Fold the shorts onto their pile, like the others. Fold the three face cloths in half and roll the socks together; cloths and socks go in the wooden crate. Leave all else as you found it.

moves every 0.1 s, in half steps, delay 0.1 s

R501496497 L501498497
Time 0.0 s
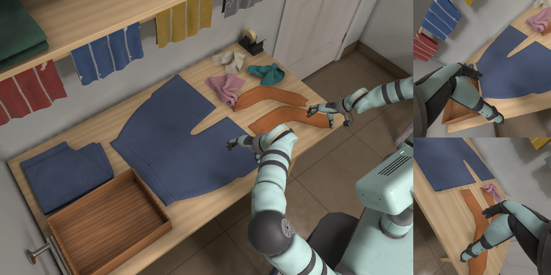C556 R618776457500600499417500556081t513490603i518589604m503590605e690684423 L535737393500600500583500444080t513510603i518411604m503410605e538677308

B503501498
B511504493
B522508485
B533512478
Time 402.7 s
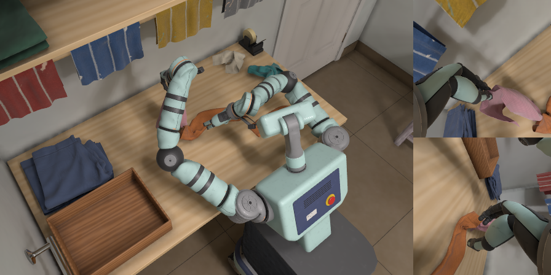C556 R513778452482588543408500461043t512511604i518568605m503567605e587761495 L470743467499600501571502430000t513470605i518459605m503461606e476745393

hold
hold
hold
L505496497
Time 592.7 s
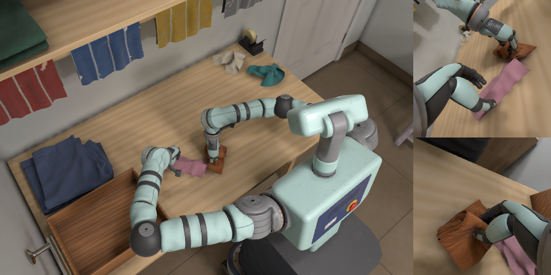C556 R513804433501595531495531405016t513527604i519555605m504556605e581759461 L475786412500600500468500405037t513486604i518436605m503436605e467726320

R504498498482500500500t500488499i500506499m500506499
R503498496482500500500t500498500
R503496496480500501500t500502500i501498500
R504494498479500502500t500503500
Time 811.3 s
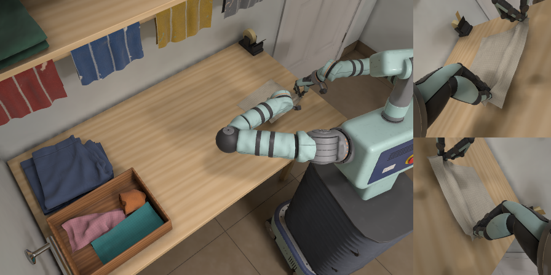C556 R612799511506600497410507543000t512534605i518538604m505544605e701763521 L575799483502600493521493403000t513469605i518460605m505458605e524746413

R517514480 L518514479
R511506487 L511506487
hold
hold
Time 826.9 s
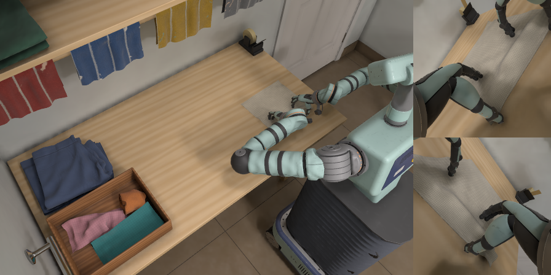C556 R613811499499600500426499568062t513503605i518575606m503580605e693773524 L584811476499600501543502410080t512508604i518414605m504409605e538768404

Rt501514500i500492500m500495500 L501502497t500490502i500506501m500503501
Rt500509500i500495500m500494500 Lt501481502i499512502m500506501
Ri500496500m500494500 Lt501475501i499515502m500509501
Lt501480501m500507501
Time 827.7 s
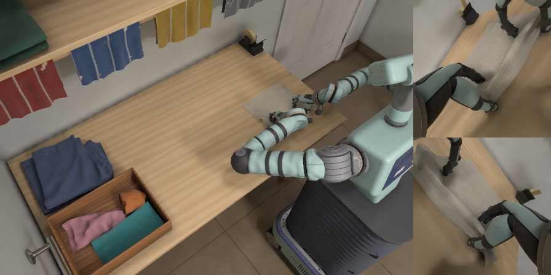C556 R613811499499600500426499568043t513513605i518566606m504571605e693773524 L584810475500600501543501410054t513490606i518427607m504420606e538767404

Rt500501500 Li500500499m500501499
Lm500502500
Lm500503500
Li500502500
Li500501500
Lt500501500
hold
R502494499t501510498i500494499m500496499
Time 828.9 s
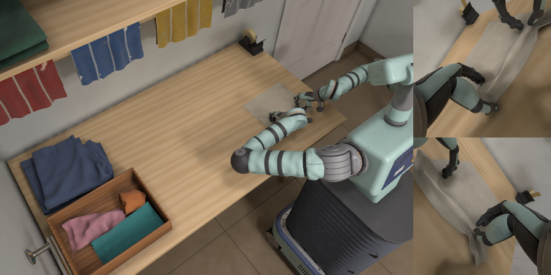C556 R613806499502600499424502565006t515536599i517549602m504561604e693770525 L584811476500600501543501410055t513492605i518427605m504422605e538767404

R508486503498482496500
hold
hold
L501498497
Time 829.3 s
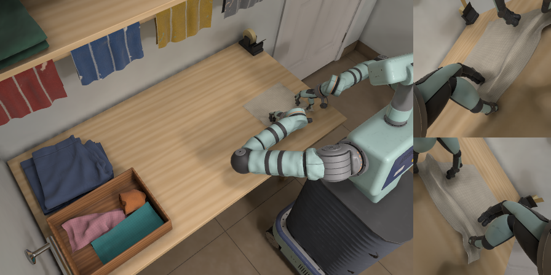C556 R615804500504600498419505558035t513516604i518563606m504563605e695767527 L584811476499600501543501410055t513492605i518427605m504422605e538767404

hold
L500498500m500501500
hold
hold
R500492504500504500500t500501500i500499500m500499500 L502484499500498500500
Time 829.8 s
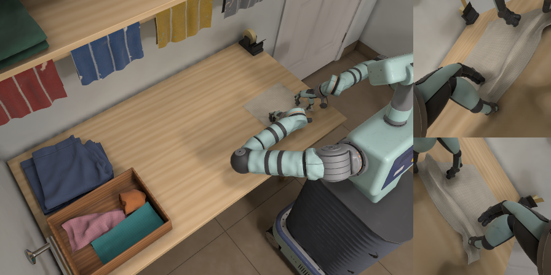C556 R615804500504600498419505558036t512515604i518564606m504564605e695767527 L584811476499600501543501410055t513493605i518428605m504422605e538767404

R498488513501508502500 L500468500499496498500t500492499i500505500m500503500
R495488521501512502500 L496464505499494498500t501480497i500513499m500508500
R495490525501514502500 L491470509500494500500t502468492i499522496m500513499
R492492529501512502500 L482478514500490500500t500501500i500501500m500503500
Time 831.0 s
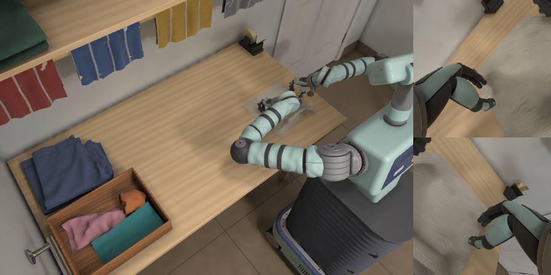C556 R608803517500600500435500576034t513516604i518563606m504563605e693765527 L571803488500600500561500421034t513483604i518438605m504436605e538762411

R501500502 Li499500500
hold
hold
L501498497
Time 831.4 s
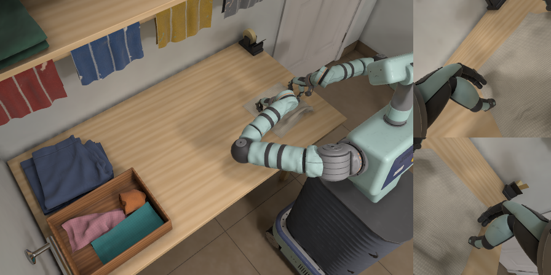C556 R608804519500600500436500577034t513516604i518563606m504563605e693766527 L570804489500600500564499423034t513484604i518437605m504437605e539762412

R501498497
R500498496
hold
hold
hold
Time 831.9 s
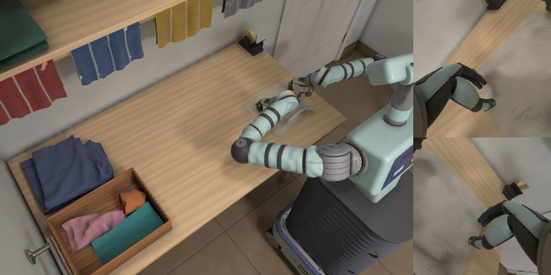C556 R607804519500600500436500577034t513516604i518563606m504563605e693766527 L570804489500600500564499423034t513484604i517437605m504437605e539762411

R503508496 L504508495501500502500
R504518495 L507518492
R504520495 L508520489503500501500
R506518495 L508518489
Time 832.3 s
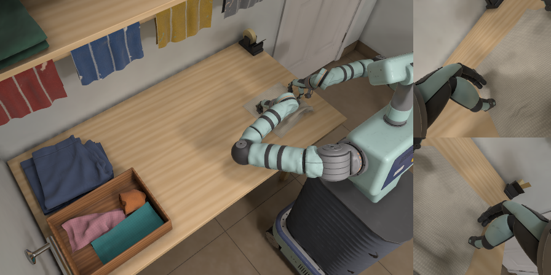C556 R608807518500600500436500577034t513516604i518563606m504563605e693767526 L571807488500600500564500423034t513484604i517437605m504437605e539764411

R504510495 L505510493
hold
hold
hold
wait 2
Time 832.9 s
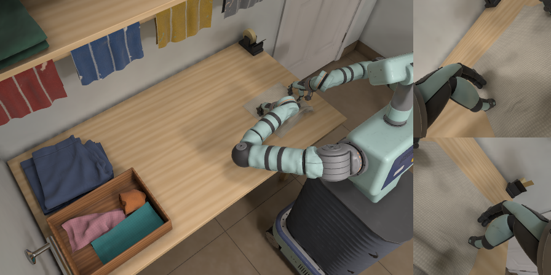C556 R608809518500600500436500577034t513516604i518563606m504563605e694769526 L571809487500600501564501423034t513484604i517437605m504437605e539766410

R502496499
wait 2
R502498499
R502504499
R502508499
R501508497
R501506497
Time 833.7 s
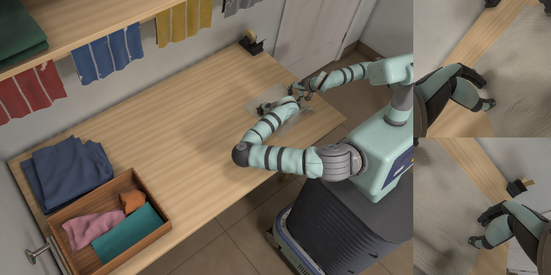C556 R608811518500600500436500577034t513516604i518563606m504562605e694770526 L571809487500600501564501423034t513484604i517437605m504437605e539766410

hold
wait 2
R502504499t501500500
hold
hold
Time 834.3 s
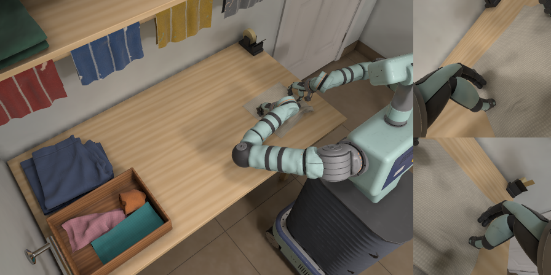C556 R608811518500600501436499577034t512516604i517562605m503562605e694770525 L571809487500600501564501423034t513484604i517437605m504437605e539766410

Ri501500500 L500500500
Rt501500501 L500508500
L502510499
Rm500501501 L501508497
Rm500501500
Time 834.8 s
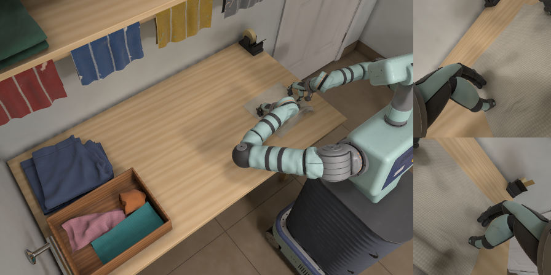C556 R608811518500600500436500577034t512516605i518562605m504562605e694770525 L571811487500600501564501423034t512484604i517437605m504437605e540767410

Rt502499500 Lt500501501
R500504500500502500500i499500500 L500506500i501500500
L500504500m499501501
hold
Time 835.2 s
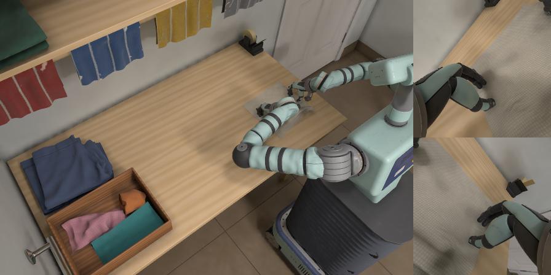C556 R608811518500600500436500577034t512516605i518562605m504563605e694770525 L571811487500600501564501423033t512483604i518437605m504437605e540767410

hold
Lt501501500
hold
Li499500500
hold
Ri500501500m499500501 Lm501499500
Lt501495500i500505500m501505500
hold
L501504497i500505500m500505500
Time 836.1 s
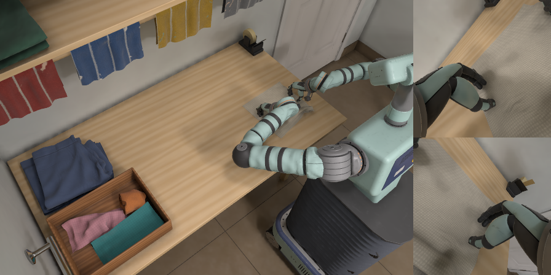C556 R608811518500600500437500577034t512516605i517563605m503562605e694770525 L571811487500600501564501423033t512484604i517438605m504438605e540767410

Rt502499500 Lt500495500i500505500m500505500
Rm500501501 Li500505500m500505500
Lt500495500i500505500m500505500
Rm501501500 Lt500495500i500505500m500505500
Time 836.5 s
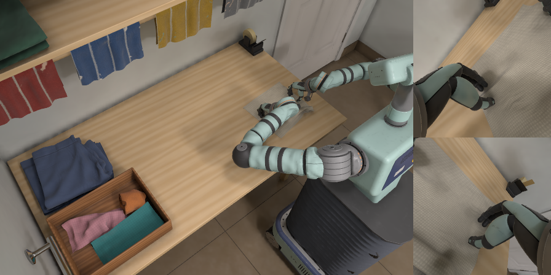C556 R608811518500600501437499577034t513516604i517563605m503562605e694770525 L572810487500600501564501423023t512481605i517445605m504445605e540767410

Ri500499500 Lt501494500i500505500m500505500
Lt501494500i500506500m500505500
Lt501493500i500506500m500505500
Lt500493500i500506500m500505500
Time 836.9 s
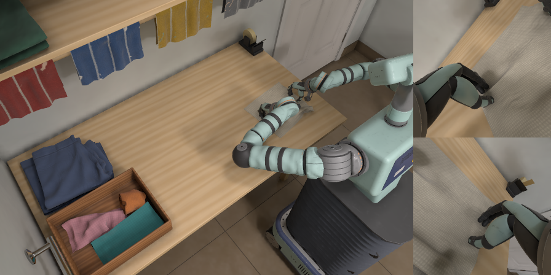C556 R608811518500600501437499577034t513516604i517563605m504563605e694770525 L572810487500600501564501423014t512477605i518450606m504451605e540767410

Rm500501501 Lt500493499i500506499m500505500
Lt500492499i500507499m500505500
Rt501500500 Lt501493500i500506499m500505500
Lt501498500m500505500
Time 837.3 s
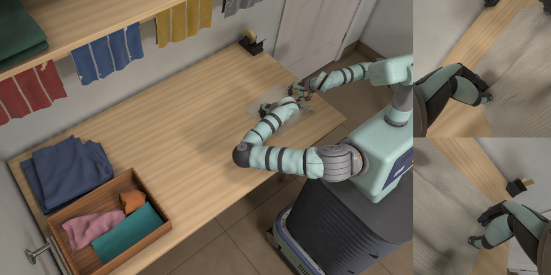C556 R608811518500600500437500577034t513516604i517562605m504563605e694770525 L572810487500600501564501423002t512472605i518458605m504457605e540767410

Lt501489497i499505498m500504498
Lt503475490i498514493m500508495
Rt500500501 L499504498t505464482i497521488m501511493
L499504498t506462480i497523487m502513493
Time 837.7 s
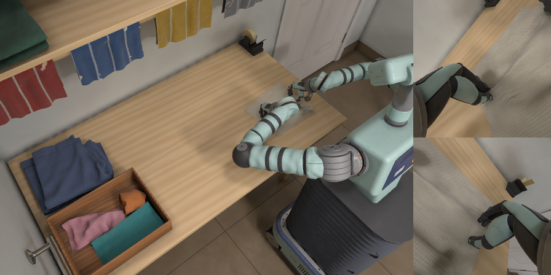C556 R608811518500600501437499577034t513516604i517562605m504562605e694770525 L572810487500600501564501423000t512471605i517460605m503459605e540767410

Lm503512493
hold
Lt505463479m502512492
Rm499501500
Rt500500499
hold
Rt500506500i500495500m500495500
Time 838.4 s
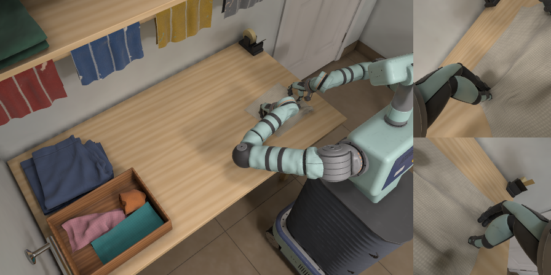C556 R608811518500600500437500577034t513516605i517562605m503563605e694770525 L571810487500600501564501423000t512470605i518460605m503460605e540767410

Rt500505500
R502504499i500495500
Rt500505500i500495500m500495500
Rt500505500i500495500m500495500
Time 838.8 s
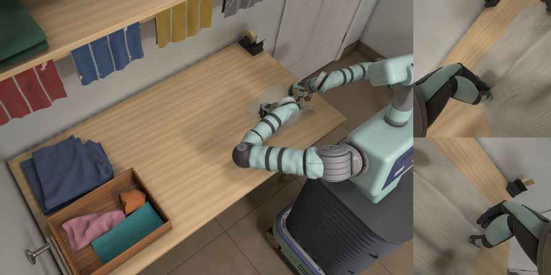C556 R608811518500600500437500577027t513518605i517557605m503558605e694770525 L571810487500600501564501423000t512470605i518460605m503460605e540767410

Rt500505500i500494500m500495500
Rt500506500i500494500m500495500
Rt500506500i500494500m500495500
Rt500506500i500494500m500495500
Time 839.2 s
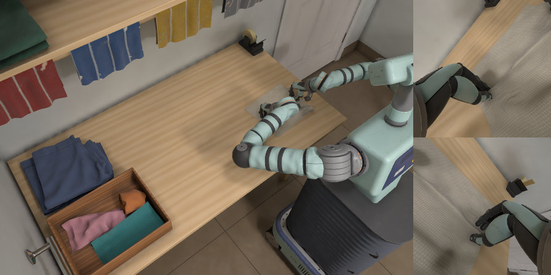C556 R608811518500600500437500577017t512522605i517551606m503552605e694770525 L571810487500600501564501423000t512470605i518459605m503460605e540767410

Rt500507500i500494500m500495500
Rt501508499i500493499m500495500
Rt501508499i500493499m500495500
Rt501508499i500494498m500495500
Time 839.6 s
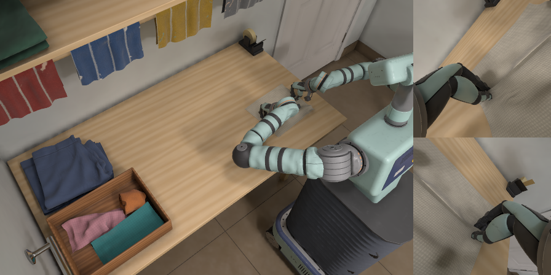C556 R608811518500600500437500577004t512528605i518543606m503546605e694770525 L571810487500600501564501423000t512470605i518459605m503460605e540767410

Rt500503500m500495500
Rt500501500i500496499m500494500
Rt501509498m501497499
R502504499t502523491i498487494m501494496
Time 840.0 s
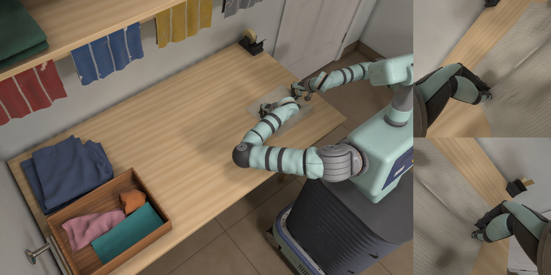C556 R608810518500600501437499577001t512528606i518542605m503541606e694770525 L571810487500600501564501423000t512470605i518459605m503460605e540767410

Rt504535483i497479489m501490493
Rt505538479i496477487m501487492
Ri496478487
hold
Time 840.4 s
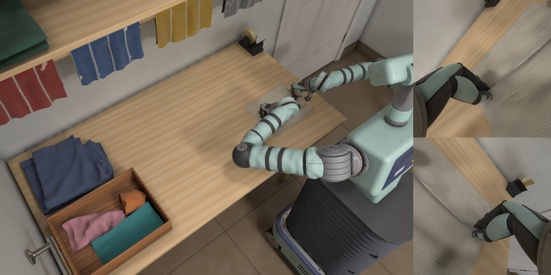C556 R608811518500600500437500577000t512530605i518540605m505542605e694770525 L571810487500600501564501423000t512470605i518459605m503460605e540767410

hold
R502504499
hold
hold
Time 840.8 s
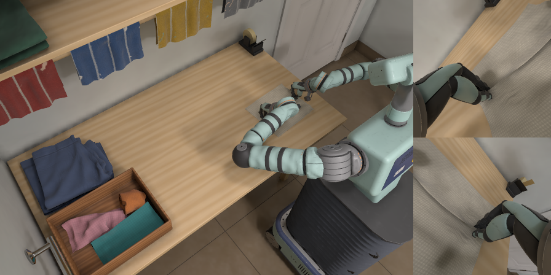C556 R608811518500600500437499577000t512530605i517539604m504542605e694770525 L571810487500600501564501423000t512470605i518459605m503460605e540767410

hold
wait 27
R502492499 L499492498
R502478499 L499478498
R502464499 L502466499498500501500
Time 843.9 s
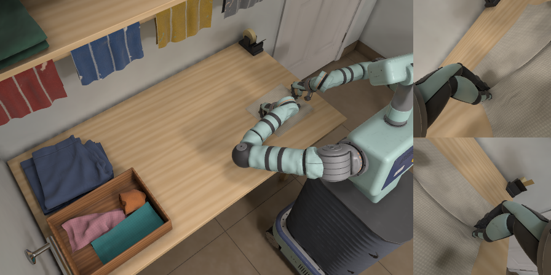C556 R608810518500600500437500577000t512530605i517539604m504542605e694770526 L571809487500600501564501423000t512469605i518459605m503460605e540766410

R504458498500498500500 L504460498
R501456497498500501500 L501456497
R501454497 L499452498
R499448498 L499450498499502498500
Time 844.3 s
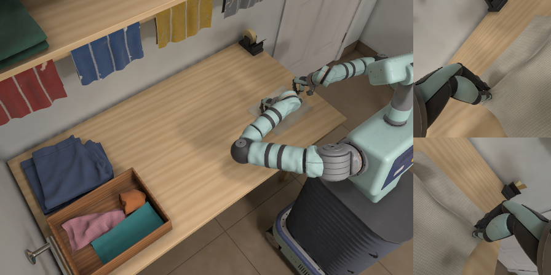C556 R608801518500600499437500577000t512530605i517539604m504543606e693766527 L571801487499600500564501423000t512469605i518459605m503460605e538762411

R498446496500502500500 L496446497
R499444494500504500500 L496444497500504500500
R498442492500504500500 L494442497
R494442489500504500500 L492444497500504500500
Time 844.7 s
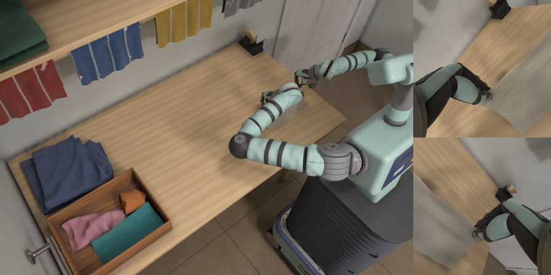C556 R608789517499600500438500579000t512530605i517539604m504543606e691759529 L570789487500600500562500421000t512469605i518459605m503460605e536755412

R494446488500506500500 L489446497498506501500
R490448485500510500500 L482448496500510500500
R484450479500514500500 L474450493500514500500
R477452469499516498500 L465452489500516500500
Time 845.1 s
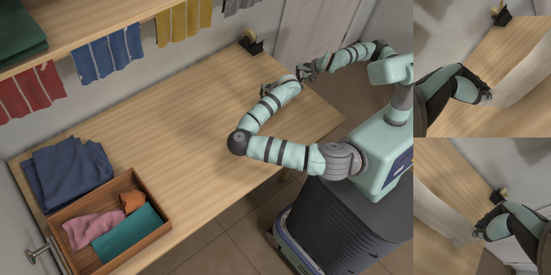C556 R606778515499600500443500582000t512531605i517539604m504543606e685749531 L567778486500600500557500418000t512469605i518459605m503460605e534747410

R471454466500518500500 L456456489500518500500
R467456463500516500500 L451460487500518500500
R466460461500516500500 L449462488500516500500
R466466461500516500500 L451466492500516500500
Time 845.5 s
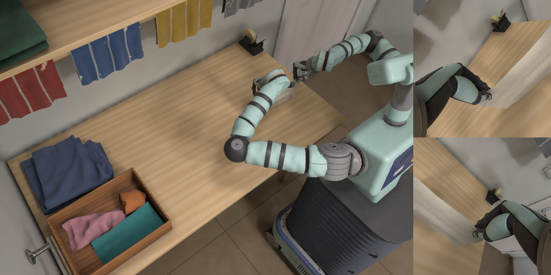C556 R599768507500600499454500589000t511531605i518539604m504543606e673735529 L556768484500600500545500411000t512469605i518459605m503460605e531743401

R467470463500516500500 L453470493501516502500
R469474467500518500500 L457474495501518502500
R470478468500518500500e454448463 L460478496500520500500
R471482470501518502500e456450460 L461482498500518500500
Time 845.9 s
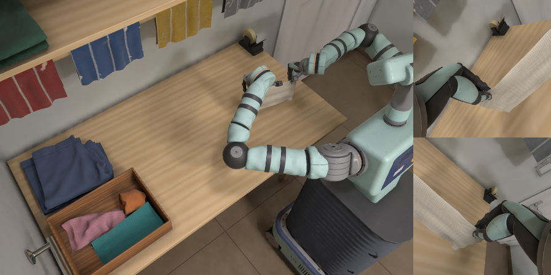C556 R591763500501600500467500594000t511531605i518539604m504543606e661722522 L545763483500600500533500406000t512469605i518459605m503460605e530742395

R472484472499518503500e461458460 L464484501501518502500
R473486474498518501500e465462459 L467486501501518502500
R475488474500516500500e466464457 L470488502500516500500
R476490476500512500500e469468458 L471490501500514500500
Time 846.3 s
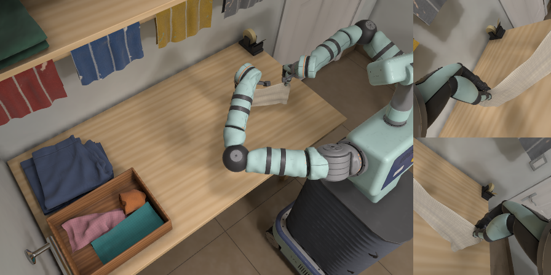C556 R584760493500600500481500598000t511531605i518539604m504543606e652711513 L537760483500600500520500402000t512469605i518459605m503460605e530742392

R480492479500510500500e474480464 L476494501501512502500
R491494487501506502500 L488494502
L498494501
hold
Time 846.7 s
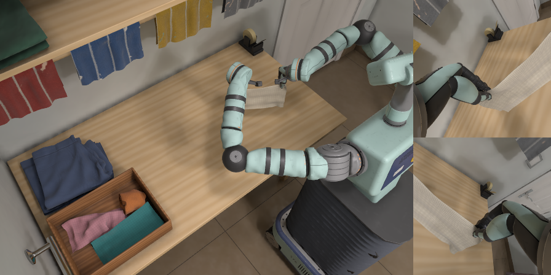C556 R580759490500600500487500599000t511531605i518539604m504543606e647705505 L532759484500600500513501401000t511469605i518459605m503460605e530743393

R503496501498500501500
hold
hold
R504498500
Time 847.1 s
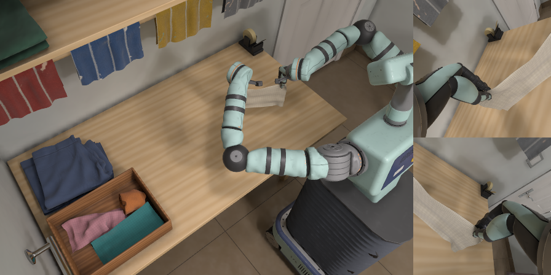C556 R580759490500600499487500599000t511531605i518539604m504543606e647706505 L532759484499600500513501401000t511469605i518459605m503460605e530743393

B501507504
B502519513
B502532522
B503544529
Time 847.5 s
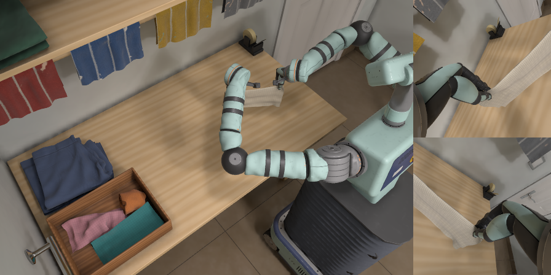C556 R575759486499600499484501599000t511531605i518539604m504543606e642706503 L527759478499600500516500401000t511469605i518459605m503460605e527743388

L489500488501500497500 B504553534
R496496493502502499500 B504558538
B504559539
B504555536
